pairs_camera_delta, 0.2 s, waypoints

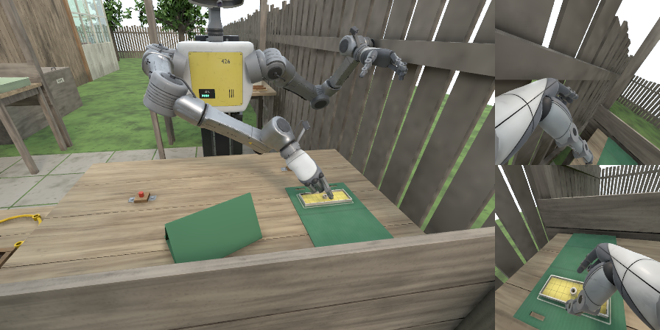R 242 71 717, 60 62 52, 17 53 -83, 41, tips 12 12 134, 15 89 136, 7 48 69, -11 46 61. L 467 -323 789, -28 82 -49, -92 -10 37, 104, tips 9 10 133, 25 -112 135, 6 -113 135, -11 -113 131. Base. Camera 471, 1 -86 -50

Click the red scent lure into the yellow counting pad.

R: position x=-3 y=-6 z=-4 rotation rx=+0.1 ry=-0.1 rz=+0.0 grip=+7 thumb thumb_x=-1 thumb_y=-5 thumb_z=+0 index index_x=+1 index_y=+6 index_z=+0 middle middle_x=+0 middle_y=-2 middle_z=+8 ring ring_x=+1 ring_y=-2 ring_z=+7 | L: position x=+0 y=+0 z=+0 rotation rx=+0.0 ry=+0.0 rz=-0.1 | base forward=+0 left=+0 turn_left=+0.0
